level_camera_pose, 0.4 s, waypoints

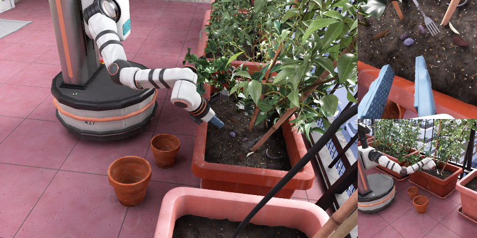R 157 587 877, 62 70 35, 40 9 -91, 41. Camera 905, 2 55 84, 100 -3 0
R539647469562570535540509409041

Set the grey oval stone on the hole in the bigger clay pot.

R550658470553584511521500402041
